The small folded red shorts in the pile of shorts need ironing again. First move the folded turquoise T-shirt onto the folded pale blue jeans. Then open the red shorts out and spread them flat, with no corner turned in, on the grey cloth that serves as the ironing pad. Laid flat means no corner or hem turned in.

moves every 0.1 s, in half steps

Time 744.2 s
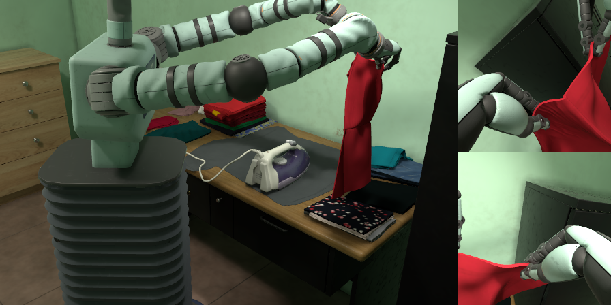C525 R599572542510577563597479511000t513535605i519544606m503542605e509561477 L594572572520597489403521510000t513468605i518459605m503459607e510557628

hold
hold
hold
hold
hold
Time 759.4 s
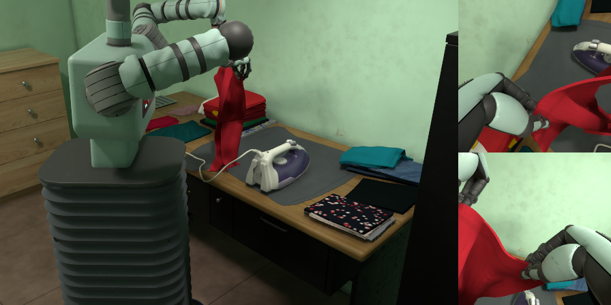C525 R511603626504588547586473543000t513536605i519545606m503542605e504553524 L499601657475595480417468454000t513467605i518458605m503459607e423562686

R523538517504494502500 L518538517501496498500
R523540517502494501500 L517538516500496500500
R523540517503492499500 L517538516500496500500
R523538517504492500500 L518538515501496498500
R520534514504492502500 L517534512501496498500e514500502
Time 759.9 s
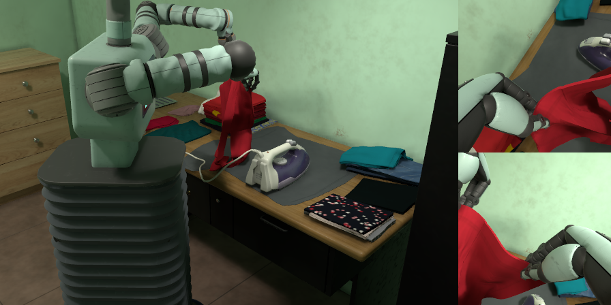C525 R518615631501587549583472548000t513536605i519545606m503542605e506565526 L505613662476595479419469451000t513467605i518458605m503459607e427560687

R515528511502494501500 L512528512501496498500
R512520508502496501500 L507518508
R506510505502496501500 L503510503500498500500
hold
R497498497
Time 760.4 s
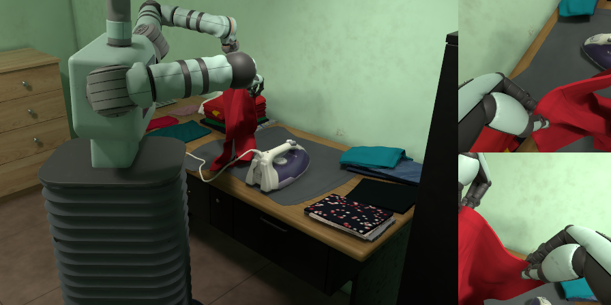C525 R521620634497586550581473551000t513536605i519545606m503542605e506571527 L507618664476595479420469449000t513467605i518458605m503459607e429560687

hold
hold
hold
R498496499
hold
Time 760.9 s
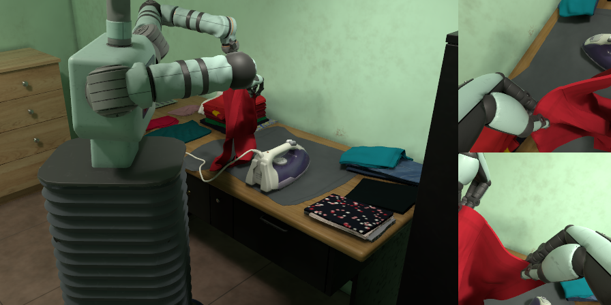C525 R521621634497586550581473551000t513536605i519545606m503542605e506571527 L507618664476595479420469449000t513467605i518458605m503459607e429560687

hold
hold
hold
hold
hold
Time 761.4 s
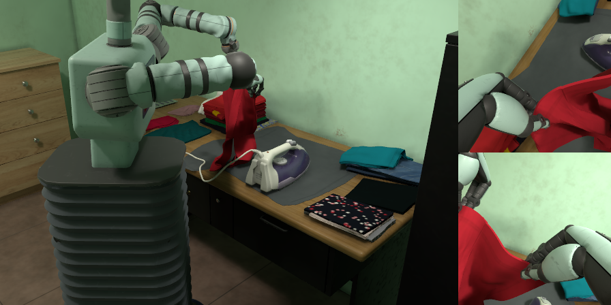C525 R521620634498586550581472551000t513536605i519545606m503542605e506571527 L507618664476595479420469449000t513467605i518458605m503459607e429560687

hold
hold
hold
hold
hold
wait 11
